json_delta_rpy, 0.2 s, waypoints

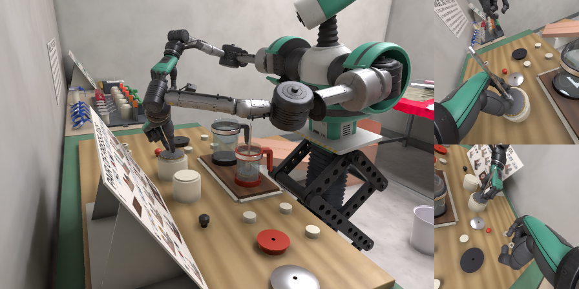R 511 -278 225, 0 0 -100, 77 64 0, 11, tips 18 28 107, 17 66 108, 7 43 74, -10 40 66, -21 39 59. L 572 -36 117, -30 -3 -95, -11 99 0, 8, tips 15 -35 124, 23 -58 125, 7 -58 125, -10 -43 56, -22 -42 51. Base. Camera 799 831 466, -38 -85 -36, -92 40 1

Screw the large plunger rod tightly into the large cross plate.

{"right": {"position": {"x": 0.7, "y": 0.2, "z": -0.3}, "thumb": {"thumb_x": -0.3, "thumb_y": -0.6, "thumb_z": -0.7}, "index": {"index_x": 0.4, "index_y": -0.5, "index_z": -0.3}, "middle": {"middle_x": 0.0, "middle_y": 0.1, "middle_z": 0.2}, "ring": {"ring_x": 0.0, "ring_y": 0.0, "ring_z": 0.1}, "little": {"little_x": 0.2, "little_y": 0.0, "little_z": 0.1}}, "left": {"position": {"x": -1.7, "y": 0.9, "z": 4.6}, "rotation": {"roll": 0.0, "pitch": 0.0, "yaw": 14.5}, "grip": 0.00, "thumb": {"thumb_x": 1.0, "thumb_y": -13.0, "thumb_z": -4.0}, "index": {"index_x": -1.0, "index_y": 10.0, "index_z": -3.0}, "middle": {"middle_x": -0.1, "middle_y": 4.2, "middle_z": -1.4}, "ring": {"ring_x": -0.3, "ring_y": 0.6, "ring_z": 0.3}, "little": {"little_x": 0.4, "little_y": -0.1, "little_z": 0.1}}}
